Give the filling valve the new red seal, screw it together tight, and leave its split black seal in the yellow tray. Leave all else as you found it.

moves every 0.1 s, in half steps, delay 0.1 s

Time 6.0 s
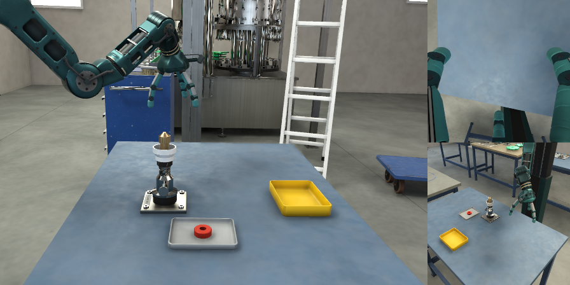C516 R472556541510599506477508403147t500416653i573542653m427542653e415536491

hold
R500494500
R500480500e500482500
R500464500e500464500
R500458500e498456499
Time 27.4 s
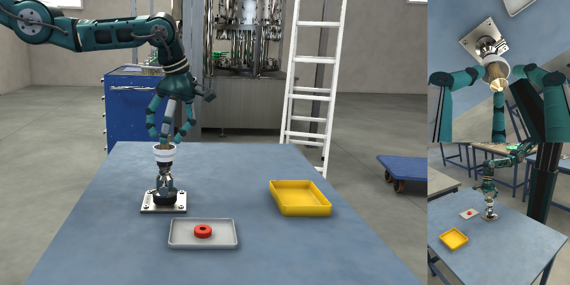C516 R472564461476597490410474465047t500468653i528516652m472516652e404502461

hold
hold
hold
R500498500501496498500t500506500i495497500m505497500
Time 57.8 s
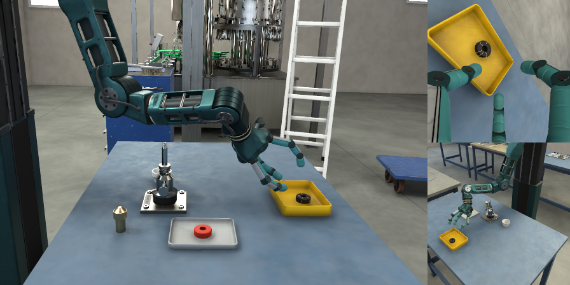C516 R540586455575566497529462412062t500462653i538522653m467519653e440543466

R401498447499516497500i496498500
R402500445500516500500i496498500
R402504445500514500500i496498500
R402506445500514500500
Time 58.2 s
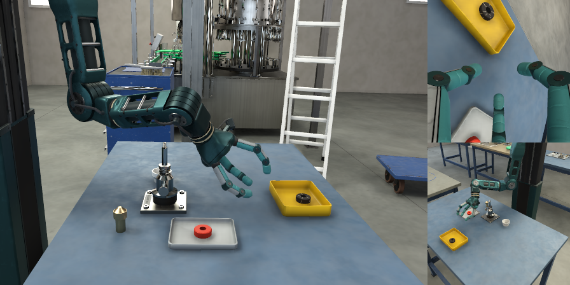C516 R519585444575565489519462409059t500462653i534520653m467519653e424546470

R401508447498516499500
R402510445498516499500
R408512448500514500500
R416510453499514502500
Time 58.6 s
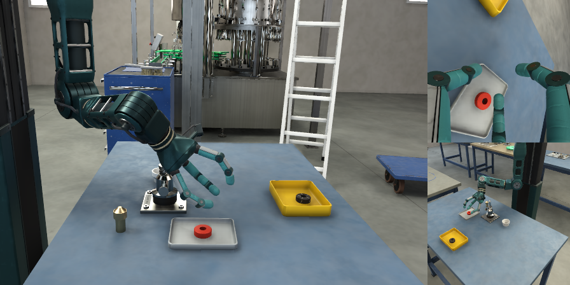C516 R498587432574564481510462408058t500462653i532519653m467519653e415546478

R437508465499512502500
R459506476
R480504486500504500500
hold
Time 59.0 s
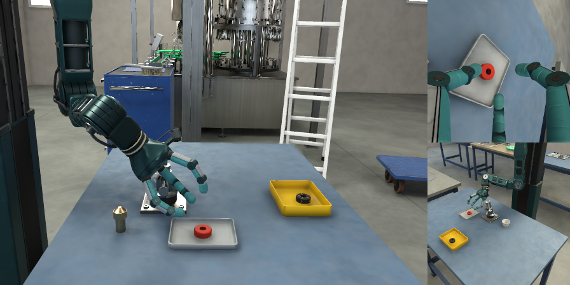C516 R488588426573564477505462408058t500462653i532519653m467519653e415546481

hold
hold
R509510496498496499500t500502500i498499500m501499500
R521522492498492499500t500506498i494496498m506496498
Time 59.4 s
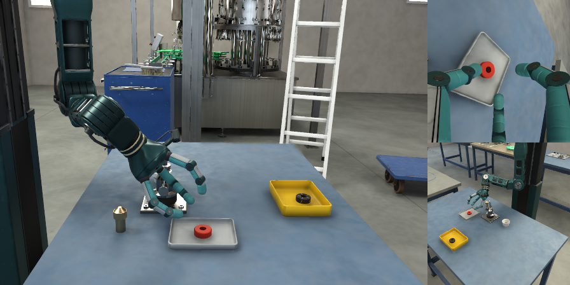C516 R489589426573564477505462408058t500463653i532519653m468519653e415546480

R529532489499488502500t500503500i498499500m502499500
R532536489499488502500t500504499i496498499m504498499
R527534490500492500500t500499501i501501501m499500501
R519530495500496500500
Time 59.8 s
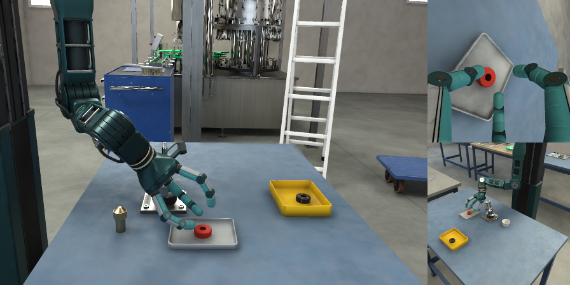C516 R495596424575564482512461409049t500467652i528516652m471517652e419546474

R513526498
R510522499
R505512499
hold
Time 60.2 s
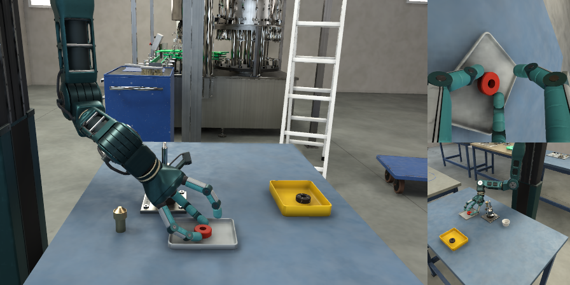C516 R497601424575564483512461409051t500466653i530517653m470517653e420546472

hold
Rt500502500m505497501
Rt500508500
Rt500507500m505497500
Rt500506500m505497499
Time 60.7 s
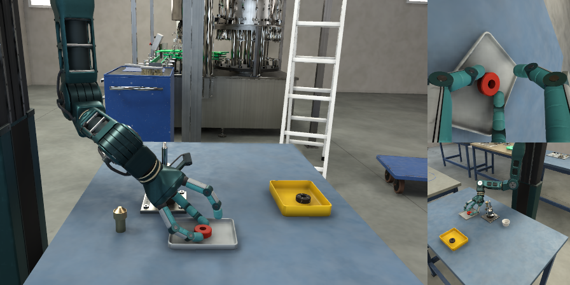C516 R497601424575564483512461409046t500470653i530517653m474515654e420546472

Rt500504499m507496498
Rt500505498m508495497
Rm508495497
Rt500506497m508495497
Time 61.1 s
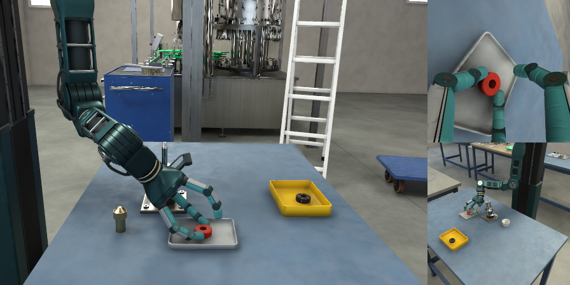C516 R497601424575564483512461409043t500472653i530517653m475514653e420546472

hold
Rt500506497
hold
hold
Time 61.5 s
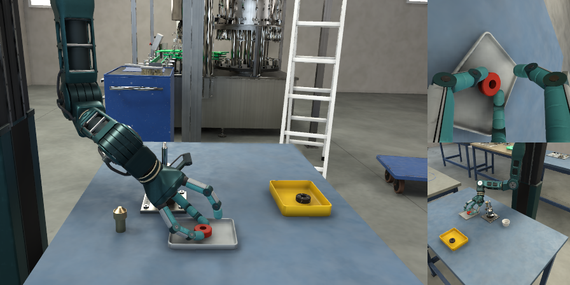C516 R497601424575564483512461409043t500473652i530517653m476514653e420546472

R500484500
R502466501
R504444505
R513430513499498502500
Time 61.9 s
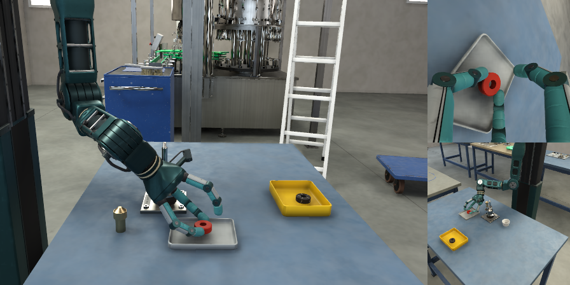C516 R497596424574564483512461409043t500473652i530517653m476514653e420546472

R536428533497498505500
R560434556496496507500
R574438571494496506500
R578440573495496504500
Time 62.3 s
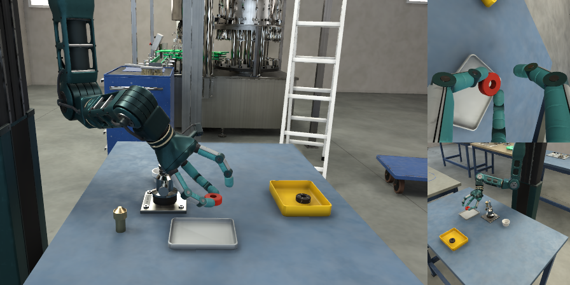C516 R506581432572567482516459410043t500473652i530517653m476514653e421546472

R577440575496498502500
R577440575497498501500
R577440575499498497500
R578440573500498496500
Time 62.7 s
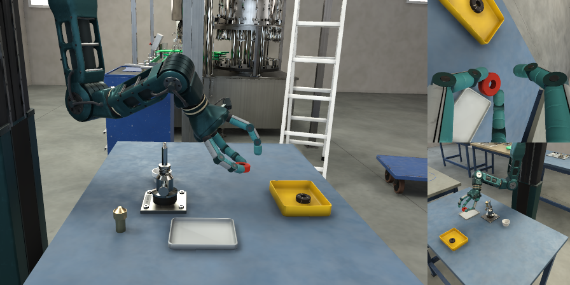C516 R522569448571568481518457412043t500473652i530517653m476514653e430545469

R574444571501498494500
R568448566503498495500
R551460551505498496500
R534472534
